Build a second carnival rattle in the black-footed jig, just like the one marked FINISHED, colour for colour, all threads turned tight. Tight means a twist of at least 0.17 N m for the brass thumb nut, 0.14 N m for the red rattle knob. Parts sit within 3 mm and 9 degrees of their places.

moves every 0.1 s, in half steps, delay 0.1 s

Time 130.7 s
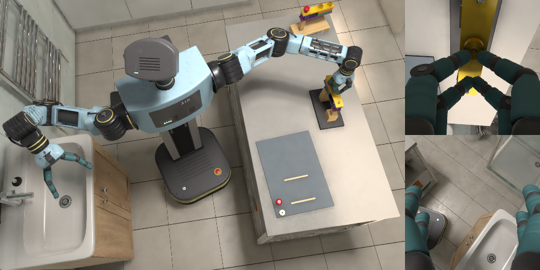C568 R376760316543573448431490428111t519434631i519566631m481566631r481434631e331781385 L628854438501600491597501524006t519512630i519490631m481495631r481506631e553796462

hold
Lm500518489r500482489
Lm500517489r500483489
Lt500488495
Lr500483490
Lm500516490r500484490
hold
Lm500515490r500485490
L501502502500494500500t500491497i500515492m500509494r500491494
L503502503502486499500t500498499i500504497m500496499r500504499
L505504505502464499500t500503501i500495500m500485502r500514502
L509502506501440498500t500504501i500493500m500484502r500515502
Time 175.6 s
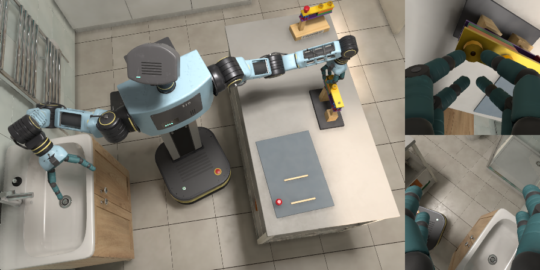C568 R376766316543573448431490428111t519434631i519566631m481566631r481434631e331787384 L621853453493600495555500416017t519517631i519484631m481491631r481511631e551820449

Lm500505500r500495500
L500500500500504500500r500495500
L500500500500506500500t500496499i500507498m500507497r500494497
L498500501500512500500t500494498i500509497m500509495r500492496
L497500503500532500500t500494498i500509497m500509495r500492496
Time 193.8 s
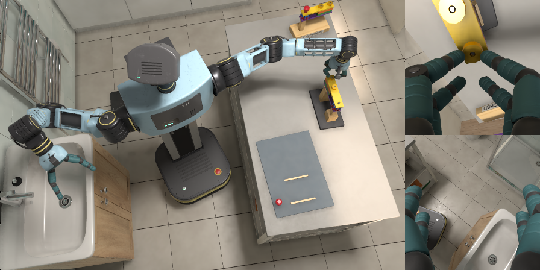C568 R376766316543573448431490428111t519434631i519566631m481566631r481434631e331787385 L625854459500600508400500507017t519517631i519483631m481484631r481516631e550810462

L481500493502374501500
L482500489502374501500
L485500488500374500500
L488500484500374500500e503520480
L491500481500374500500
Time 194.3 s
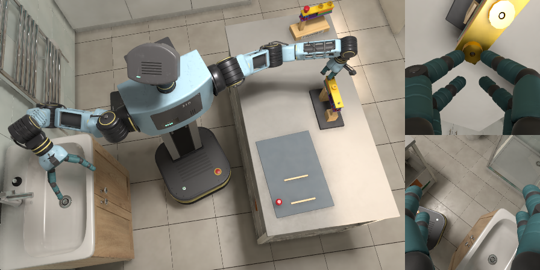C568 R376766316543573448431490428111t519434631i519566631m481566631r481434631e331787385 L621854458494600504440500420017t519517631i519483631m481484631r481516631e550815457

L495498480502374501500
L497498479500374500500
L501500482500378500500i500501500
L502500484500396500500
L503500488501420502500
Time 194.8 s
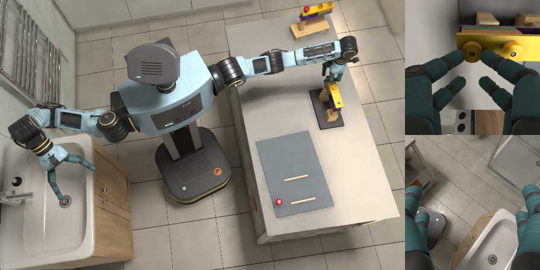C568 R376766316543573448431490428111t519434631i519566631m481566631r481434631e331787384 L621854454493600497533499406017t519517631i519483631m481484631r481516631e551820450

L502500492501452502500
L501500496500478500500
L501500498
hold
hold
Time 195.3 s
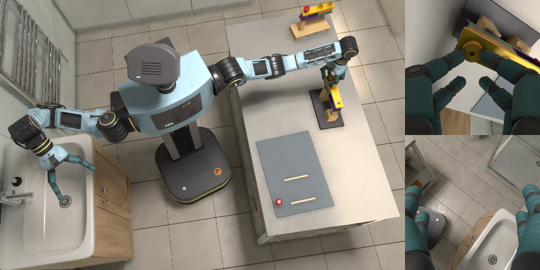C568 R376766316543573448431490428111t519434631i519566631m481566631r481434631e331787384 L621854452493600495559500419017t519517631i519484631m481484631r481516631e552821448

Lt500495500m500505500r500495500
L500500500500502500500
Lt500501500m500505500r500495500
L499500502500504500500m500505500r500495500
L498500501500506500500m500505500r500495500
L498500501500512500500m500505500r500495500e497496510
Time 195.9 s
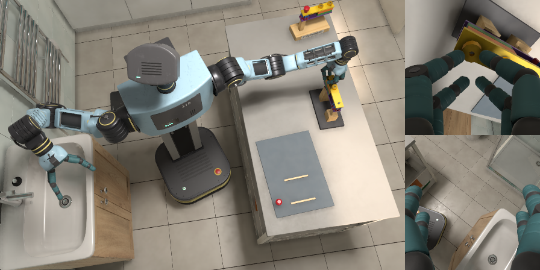C568 R376766316543573448431490428111t519434631i519566631m481566631r481434631e331787384 L621854452493600495557500418017t519516631i519483631m481490631r481510631e552820448

L497500503500532500500m500505500r500495500
L496500507500556500500t500495498i500507498m500505497r500494497
L495500511500584500500t500494498i500509497m500507496r500493496
L496500515500606500500t500494498i500509497m500507496r500493496
L499500518500620500500t500496499i500508497m500508496r500492496
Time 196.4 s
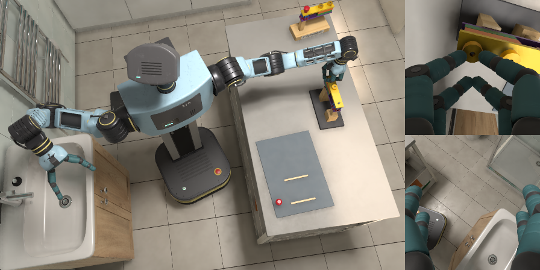C568 R376766316543573448431490428111t519434631i519566631m481566631r481434631e331787384 L620854454492600498520500402007t519512629i519489630m481494630r481506631e551818453

L504500518500624500500t500496499i500507498m500509496r500491496
L506500516500626500500i500508497m500510495r500489495e496474532
L510500515500626500500t500495498i500509496m500511494r500488494e496472530
L513500514500626500500t500494498i500510496m500513494r500487494e497474526
L513500512500626500500t500493497i500512495m500514493r500486493e500476523
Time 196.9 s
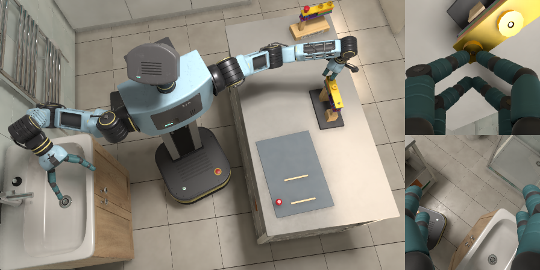C568 R376766316543573448431490428111t519434631i519566631m481566631r481434631e331787385 L622854458494600506430500429006t519511630i519489630m481494630r481506630e550813459

L516500508500626500500t500492497i500513494m500515492r500485492
L517500505500626500500i500514493m500516491r500484491
L516500500500624500500t500491496i500515493m500517491r500483491
L518500496500624500500
L517500492500626500500
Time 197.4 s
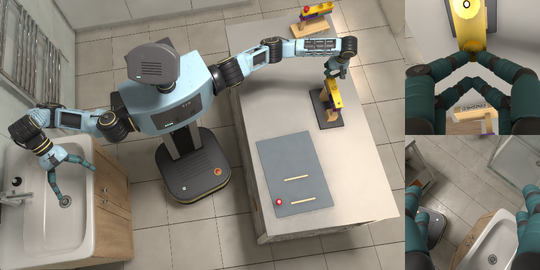C568 R376766316543573448431490428111t519434631i519566631m481566631r481434631e331787384 L626854459502600508402500519006t519511630i519489630m481495630r481505630e550808463

L515500490500626500500
L512500487500626500500
L510500484500626500500e499482510
L507500483500626500500
L505500483500622500500
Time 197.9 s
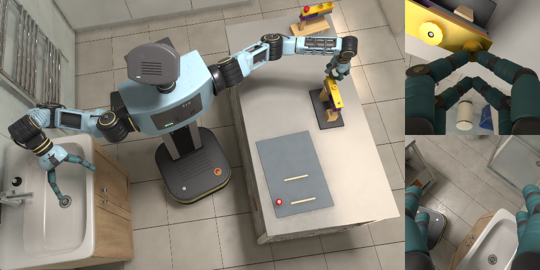C568 R376766316543573448431490428111t519434631i519566631m481566631r481434631e331787384 L629854457507600503463500593006t518511630i519489630m481495630r481505630e550805465

L500500484500608500500
L499500487500588500500
L498500491501556498500
hold
hold
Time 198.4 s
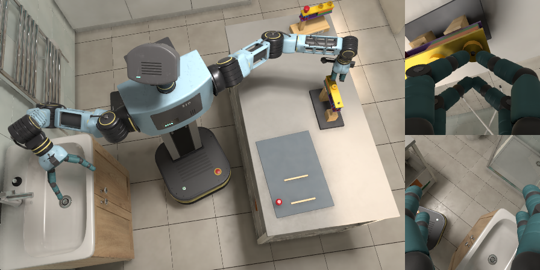C568 R376766316543573448431490428111t519434631i519566631m481566631r481434631e331787384 L629854454508600498530500595006t518511630i519489630m481495630r481505630e550804465

hold
hold
L500500500500494500500t500492497i500513494m500514493r500485492
L499500502500484500500t500497499i500506498m500505497r500495497
L501500504500464500500t500503501i500498501m500493500r500507500
L502500509500440500500t500505502i500495502m500489501r500511501
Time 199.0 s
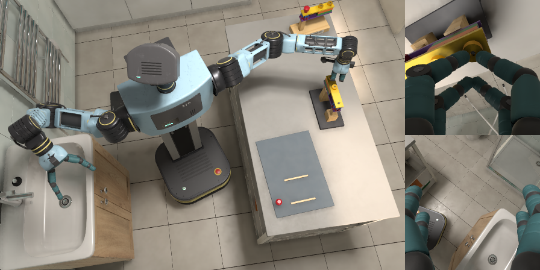C568 R376766316543573448431490428111t519434631i519566631m481566631r481434631e331787384 L629854454508600498525500597006t518511630i519489630m481494630r481506630e550804465

L501500513500412500500t500506501i500494501e501502498
L498502516500390500500t500505501i500493501m500494501r500506501
L493502517500378500500t500502500i500494501
L492500516500374500500t500499500
L488498513502374501500t500499500i500500501
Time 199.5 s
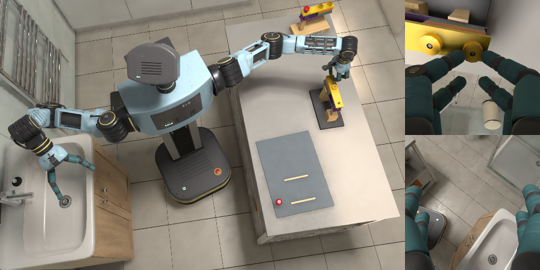C568 R376766316543573448431490428111t519434631i519566631m481566631r481434631e331787385 L629854457507600504451500587019t518517631i519482631m481484631r481516631e550806464

L485498510502374501500i500501500
L481500508500374500500i500502500e500512494
L481500503500374500500
L479500501500374500500
L480498497502374501500
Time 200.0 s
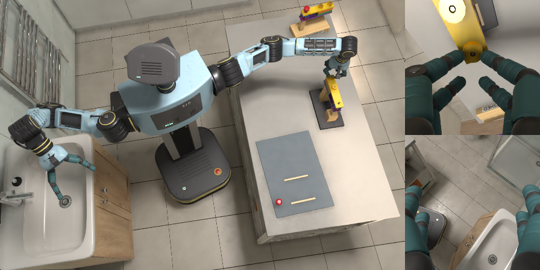C568 R376766316543573448431490428111t519434631i519566631m481566631r481434631e331787384 L625854460500600508400500507017t518517631i519483631m481484631r481516631e550809462

L481500493502374501500
L484500490502374501500
L485500486500374500500
L488500484500374500500e503520480
L490500483500374500500e504520478
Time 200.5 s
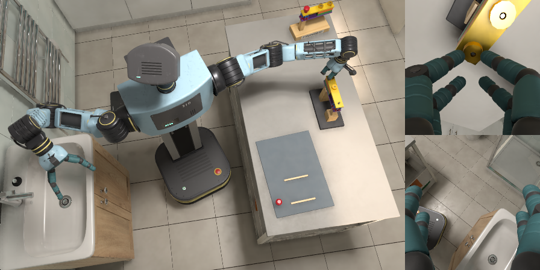C568 R376766316543573448431490428111t519434631i519566631m481566631r481434631e331787384 L622854458494600505440500420017t518517631i519483631m481484631r481516631e550815457

L492500481502374501500e505520474
L497500479502374501500e506520470
L501500480500378500500
L502500484500396500500
L504500486500418500500i500501499
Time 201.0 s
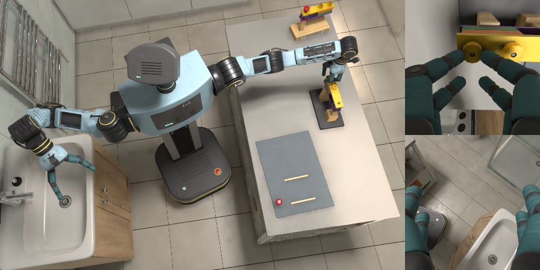C568 R376766316543573448431490428111t519434631i519566631m481566631r481434631e331787385 L621854454492600497533500406017t518517631i519483631m481484631r481516631e551819451

L504500493500452500500
L501500496500478500500
hold
hold
hold
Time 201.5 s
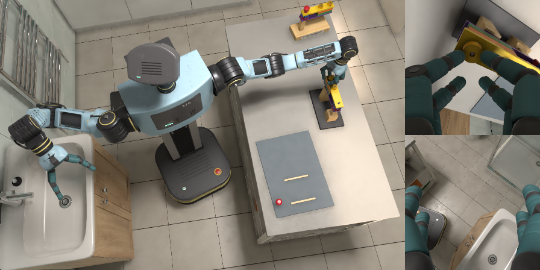C568 R376766316543573448431490428111t519434631i519566631m481566631r481434631e331787385 L621854452494600495559500419017t518517631i519484631m481484631r481516631e552820449

Lt500495500i500499500m500505500r500495500
L498498499500502500500
L498496499500504500500t500501500m500505500r500495500
Lt500502500m500505500r500495500
L498498499500506500500i500499500m500505500r500495500
L498500501500512500500m500505500r500495500
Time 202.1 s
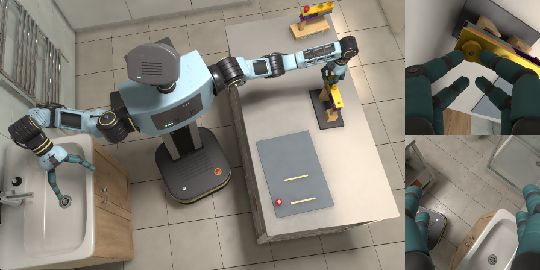C568 R376766316543573448431490428111t519434631i519566631m481566631r481434631e331787385 L621854452493600495557500418017t518516631i519483631m481490631r481510631e552820449

L497500503500532500500m500505500r500495500
L496500507500556500500t500494498i500507498m500506497r500494497
L495498511500584500500t500494500i500504501m500503500r500497500
L496498515500606500500i500503501
L497500518500620500500t500502501i500503501e493476535
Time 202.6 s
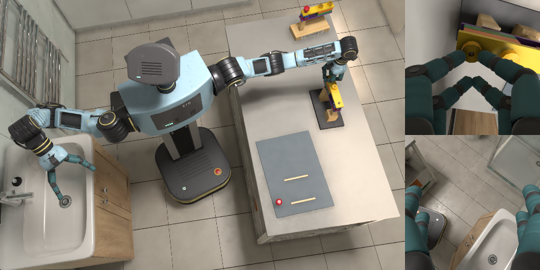C568 R376766316543573448431490428111t519434631i519566631m481566631r481434631e331787385 L621854454492600498520500402010t518512631i519486631m481493632r481507632e551818453

L501502519500624500500t500504500i500505500r500497499
L506502518500626500500i500505500
L510502515500626500500i500505500
L513502512500626500500t500497499i500503499m500507497r500493497
L516502510499626502500t500491497i500510495m500514493r500486493
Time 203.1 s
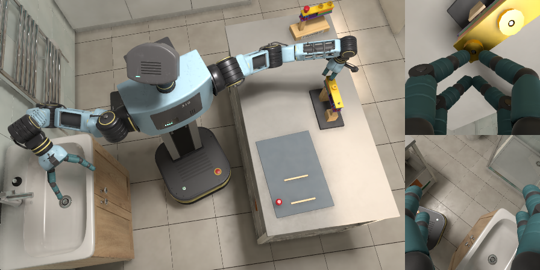C568 R375766316544573448431490428111t519434631i519566631m481566631r481434631e331787385 L622854458495600506430501429009t518515631i519490631m481493632r481507632e550813459

L517502507499626502500t500487495i500517491m500520489r500480489
L518502503500626500500t500487495i500518491m500521488r500478488
L518502501500624500500e497478518
L518502496500624500500e500478516
L517502492500626500500
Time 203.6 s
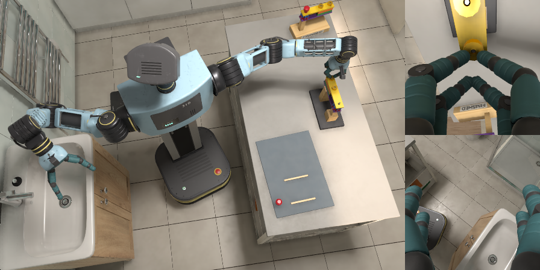C568 R376766316543573448431490428111t519434631i519566631m481566631r481434631e331787385 L626854459502600508402500519007t518512631i519489631m481495631r481505632e550808463

L515502490500626500500
L512502487500626500500
L508502486502626501500
L505502483502626501500
L503502482500622500500
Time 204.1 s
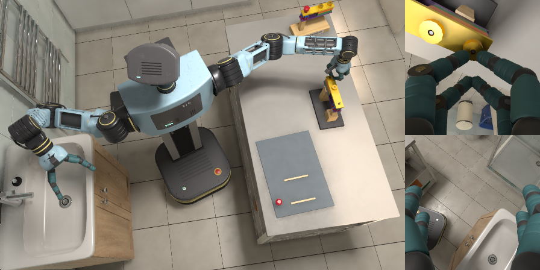C568 R376766316543573448431490428111t519434631i519566631m481566631r481434631e331787385 L629854456508600503462500593007t518512631i519489631m481495631r481505632e550805465

L500502485500608500500
L499502489500588500500e500488506
L498502493500556500500
hold
hold
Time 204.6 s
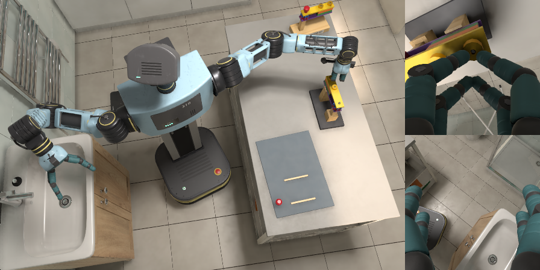C568 R376766316543573448431490428111t519434631i519566631m481566631r481434631e331787384 L630854453508600497530500595007t518512631i519489631m481495631r481505632e550803466

hold
hold
L499502502502494501500t500490495i500517492m500518490r500482490
L499502504502484501500t500495498i500508496m500507495r500493495
L500502506500462500500t500502500i500498499m500494499r500506499
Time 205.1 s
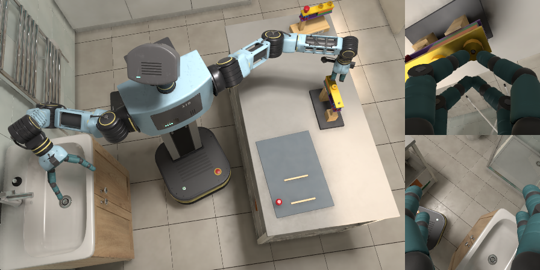C568 R376766316543573448431490428111t519434631i519566631m481566631r481434631e331787384 L630854453507600498528500596007t518512631i519489631m481494631r481505631e550803465

L499500510500438500500t501504501i500495501m500489500r500511500
L498500514500410500500t501505501i500494501
L497500518501388498500t501505501
L493500517501378498500t500502500r500503500
L490500514500374500500i500498500m500499500e499508496
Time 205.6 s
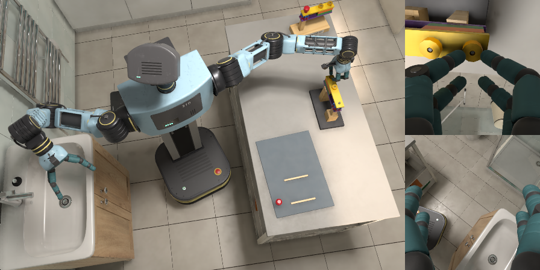C568 R376766316543573448431490428111t519434631i519566631m481566631r481434631e331787384 L629854457508600503460500592018t519517631i519483631m481484631r481516631e549806465

L488500513500374500500t500499500i500499500
L485498510502374501500i500501500
L483498508502374501500i500501500
L481500503500374500500
L479500501500374500500
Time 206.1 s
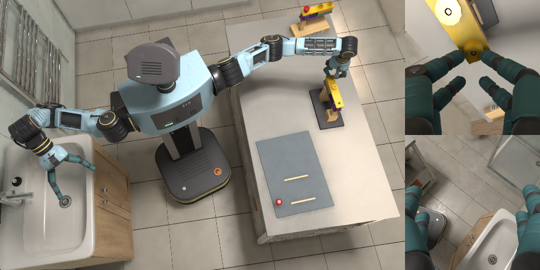C568 R376766316543573448431490428111t519434631i519566631m481566631r481434631e331787384 L626854459501600508401500516017t519516631i519484631m481483631r481516631e550808463

L480500497500374500500
L481500493502374501500e502516486
L482500489502374501500e502518484
L485500486500374500500e503518482
L488500484500374500500
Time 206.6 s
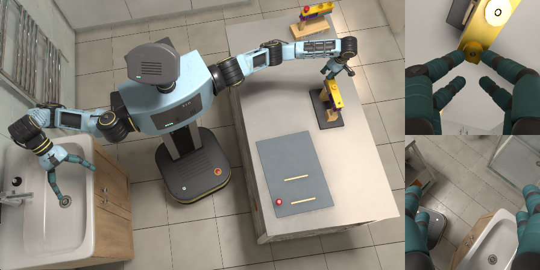C568 R376766316543573448431490428111t519434631i519566631m481566631r481434631e331787384 L622854458494600505433500426017t519516631i519484631m481483631r481516631e550813459

L492498481500374500500
L495498480500374500500
L497496481502374501500
L501494480502376501500
L502498484500394500500e506516477
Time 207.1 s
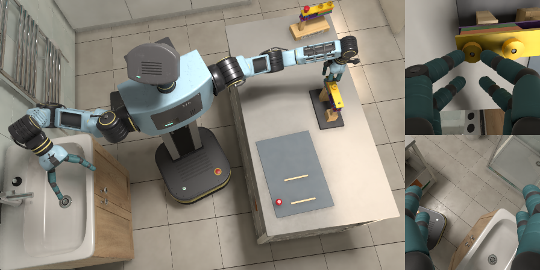C568 R376766316543573448431490428111t519434631i519566631m481566631r481434631e331787385 L621854454492600498525500403017t519516631i519484631m481483631r481516631e551818452

L504502486500418500500
L502504492500452500500
hold
hold
hold
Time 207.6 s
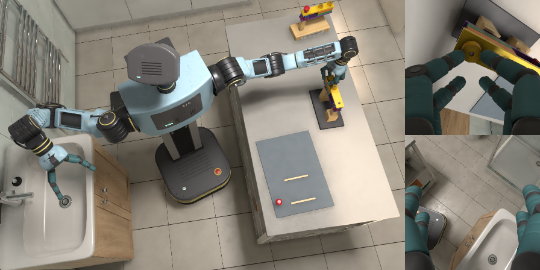C568 R376766316543573448431490428111t519434631i519566631m481566631r481434631e331787384 L621854452494600495559500419017t519516631i519484631m481483631r481516631e552820449

L498500501t500494500i500505500m500506500r500495500
L498500501500502500500
Lt500494500i500505500m500506500r500495500
L498502501500504500500t500500499i500506500m500506500r500495500
L498502501500506500500i500507500m500506500r500495500
L498502501499512502500m500506500r500495500
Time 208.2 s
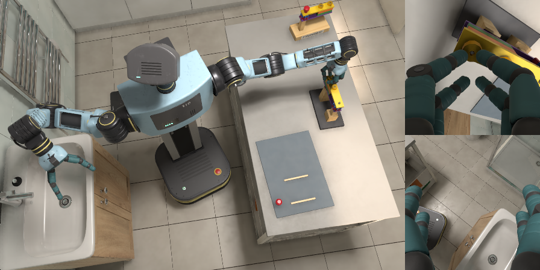C568 R375766316543573448431490428111t519434631i519566631m481566631r481434631e331787384 L621854452494600495558500418008t519512631i519488632m481491631r481510631e551820450

L497504503499532502500i500507499r500495500
L497504505500556500500t500495499i500508496m500506497r500494497
L497504510500586500500t500490497i500515493m500513493r500487493
L498504514500608500500t500486494i500520489m500519489r500482489
L502504517499622502500
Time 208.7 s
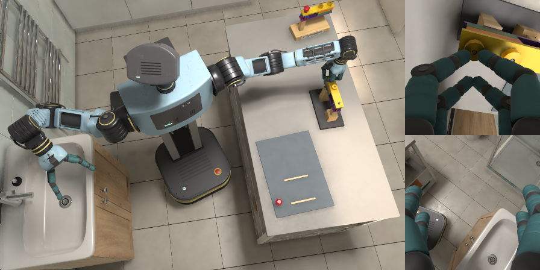C568 R375766316544573448431490428111t519434631i519566631m481566631r481434631e331787384 L620854454492600499522500402007t519513631i519490632m481495631r481506631e551818453

L504504518499626502500m500517490e495472534
L506504516499628502500
L510504515500628500500
L513504514498628501500
L514504510499628502500
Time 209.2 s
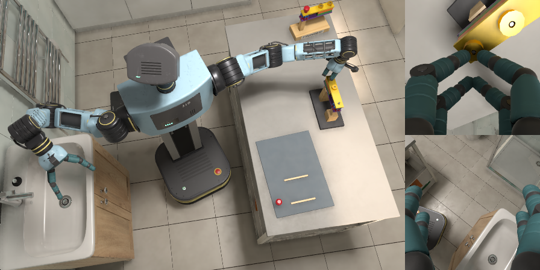C568 R375766316543573448431490428111t519434631i519566631m481566631r481434631e331787384 L622854458495600506431501428007t519513631i519490632m481495631r481506630e550812460

L517504507499628502500
L518504503500626500500
L516504500500626500500
L518504496500628500500e498478516
L517504492502628501500
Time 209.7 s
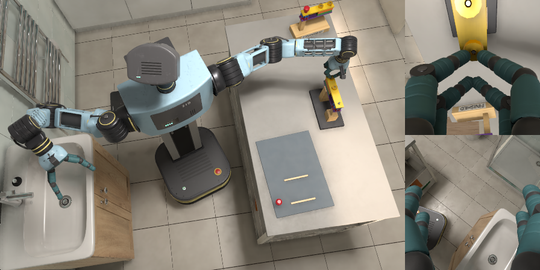C568 R376766316543573448431490428111t519434631i519566631m481566631r481434631e331787384 L626854459502600508402501517007t519512631i519490632m481495631r481506630e549808463

L515504490502628501500
L512504487502628501500
L508504486501628502500
L507504483501628502500
L503504482500624500500
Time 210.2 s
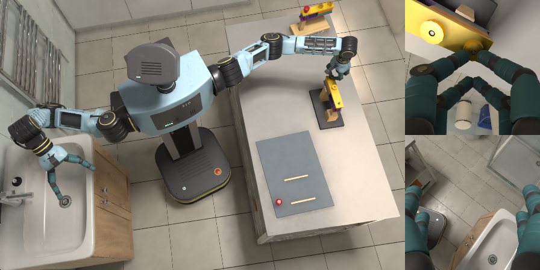C568 R376766316543573448431490428111t519434631i519566631m481566631r481434631e331787385 L629854456508600503461500592007t519513631i519490632m481495631r481506630e550805465

L500504485500610500500
L497504489500590500500e498488508
L498504493502556501500
L499504498502528501500
hold
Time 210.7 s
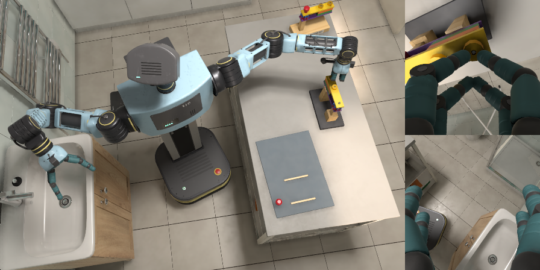C568 R375766316543573448431490428111t519434631i519566631m481566631r481434631e331787385 L629854453507600497528500596007t519513631i519490632m481495631r481506630e550803466

hold
L499502502501500498500
hold
hold
L500500500500500500500
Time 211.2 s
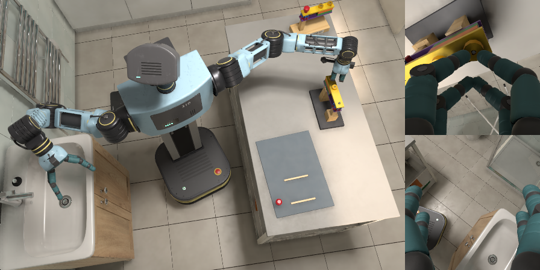C568 R376766316543573448431490428111t519434631i519566631m481566631r481434631e331787384 L629854453508600497530500595007t519513631i519490632m481495631r481506630e550803466

hold
hold
hold
L499502502500494500500
L499502504500486500500t500490496i500517492m500512493r500488494
L500504508502464501500t500497498i500506496m500500497r500499497
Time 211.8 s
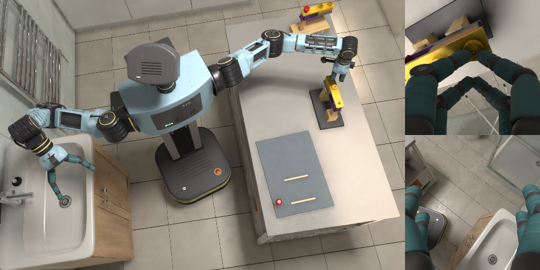C568 R376766316543573448431490428111t519434631i519566631m481566631r481434631e331787384 L629854453508600497528501596007t519513631i519490632m481495631r481506630e550803466

L501504511502440501500t500503500i500496499m500490500r500509500
L500502515502410501500t500504500i500494499m500488501r500511501
L497502518501386498500t500505501i500493501
L493500517501374498500t500503501i500493501m500495501r500505501
L490500516500370500500i500495501e499510496
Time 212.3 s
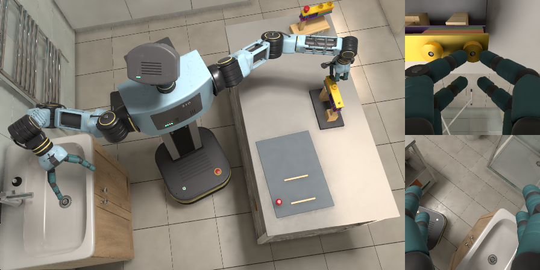C568 R376766316543573448431490428111t519434631i519566631m481566631r481434631e331787384 L629854457508600503467500595016t518517631i519485631m481484631r481516631e549805465

L486500513500370500500t500499500r500500501e502508494
L485500510500370500500t500499500i500501500r500499500e500510494
L481498508502370501500r500499500
L481500503502370501500
L480500499500370500500
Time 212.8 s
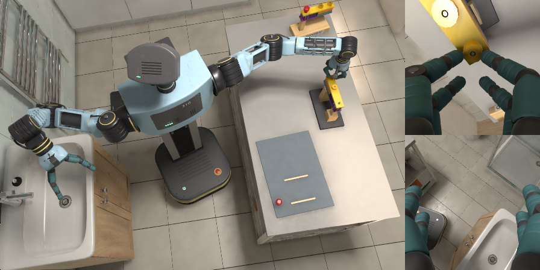C568 R376766316543573448431490428111t519434631i519566631m481566631r481434631e331787385 L626854460502600508402500521018t518517631i519483631m481483631r481516631e550808463

L481500495500370500500i500501500
L482500491500370500500
L483500487502370501500
L486500484502370501500e503518482
L488500482500370500500
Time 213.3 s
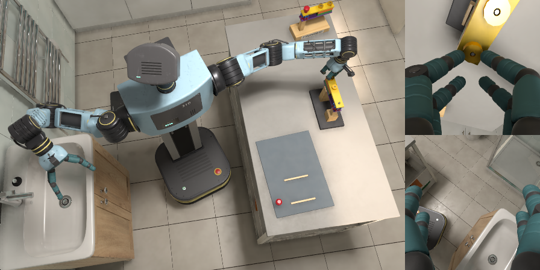C568 R376766316543573448431490428111t519434631i519566631m481566631r481434631e331787385 L622854458494600505431500427017t518517631i519483631m481483631r481516631e550813459

L491500481500370500500
L495500480500372500500
L498500483502392501500
L502500486502416501500
L500500492500452500500
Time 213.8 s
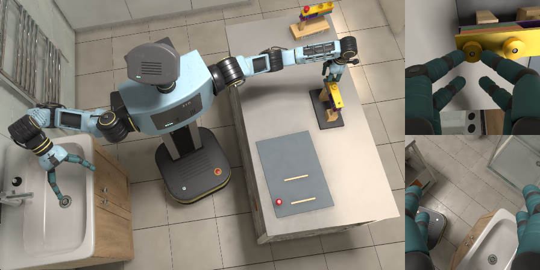C568 R376766316543573448431490428111t519434631i519566631m481566631r481434631e331787385 L620854454492600499519500402017t518516631i519483631m481483631r481516631e551818453

L501500496500478500500
hold
hold
hold
L498500499500502500500m500505500r500495500
hold
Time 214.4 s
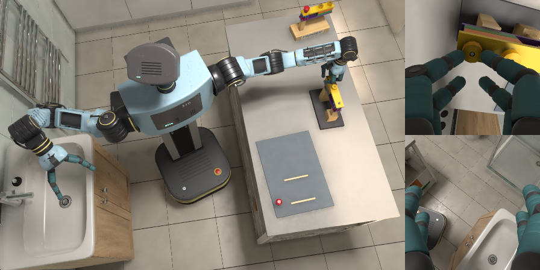C568 R376766316543573448431490428111t519434631i519566631m481566631r481434631e331787385 L621854453492600497534500406017t518516631i519483631m481483631r481516631e551819452

L498498499500502500500m500505500r500495500
L498498499500504500500m500505500r500495500
L498500499500506500500m500505500r500495500
L498500499500510500500m500505500r500495500
L499500502500520500500m500505500r500495500
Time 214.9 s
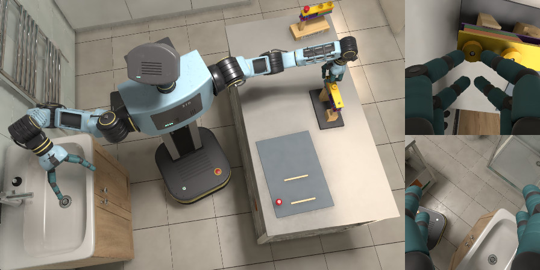C568 R376766316543573448431490428111t519434631i519566631m481566631r481434631e331787385 L620854453492600498531500405017t518516631i519483631m481491631r481508631e551819452

L499498504500530500500t500494498i500509497m500508496r500492496
L498500506500536500500
L498500506500538500500t500494498i500509497m500508496r500492496
L499500504500538500500t500496499i500507498m500508496r500492496
L499500504500536500500t500496499i500507498m500510496r500490496
